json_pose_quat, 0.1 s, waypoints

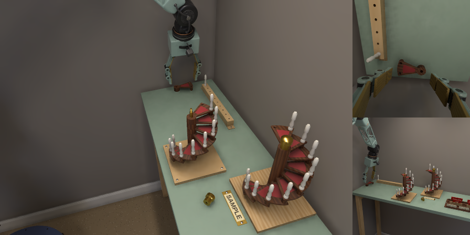R 966 370 69, 2 26 -97, -100 8 0, 111. Base. Camera 697 -617 652, 17 76 -63, 96 -27 -7
{"arm": {"position": [0.966, 0.370, 0.069], "rotation": [0.094, -0.671, 0.730, 0.089], "gripper": 0.111}, "base": [0.000, 0.000, 0.000]}

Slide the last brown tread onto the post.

{"arm": {"position": [0.967, 0.369, 0.066], "rotation": [0.095, -0.672, 0.730, 0.087]}}
